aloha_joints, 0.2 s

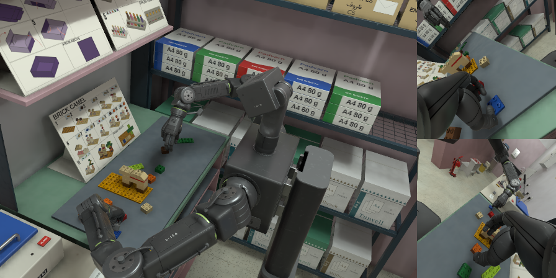R joints 103 63 -102 116 121 -60 -47, 422 -162 184, 0 0 -100, -2 100 0, 43, tips 12 11 104, 20 67 105, 5 68 105, -8 34 55, -18 33 50. L joints 65 63 -81 105 107 -57 -59, 443 199 41, 0 0 -100, -1 100 0, 13, tips 14 -21 91, 14 -58 91, 5 -37 62, -8 -34 55, -18 -33 50. Torso joints 741. Base. Camera -49 920 1024, 24 -80 -56, -92 -38 14
[1.140, 1.095, -1.419, 1.837, 1.868, -0.992, -1.029, 0.17, 0.014, -0.021, 0.091, 0.014, -0.058, 0.091, 0.005, -0.037, 0.062, -0.008, -0.034, 0.055, -0.018, -0.033, 0.050, 1.796, 1.100, -1.773, 2.021, 2.117, -1.044, -0.816, 0.54, 0.012, 0.011, 0.104, 0.020, 0.067, 0.105, 0.005, 0.068, 0.105, -0.008, 0.034, 0.055, -0.018, 0.033, 0.050, 0.741, 0.000, 0.000, 0.000]

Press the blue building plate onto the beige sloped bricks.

[1.117, 1.105, -1.431, 1.849, 1.823, -0.924, -0.952, 0.31, 0.013, -0.013, 0.091, 0.013, -0.066, 0.091, 0.005, -0.037, 0.063, -0.008, -0.034, 0.055, -0.018, -0.033, 0.050, 1.796, 1.100, -1.773, 2.022, 2.117, -1.043, -0.816, 0.54, 0.012, 0.011, 0.104, 0.020, 0.068, 0.105, 0.006, 0.067, 0.105, -0.008, 0.034, 0.055, -0.018, 0.033, 0.050, 0.741, 0.000, 0.000, 0.000]
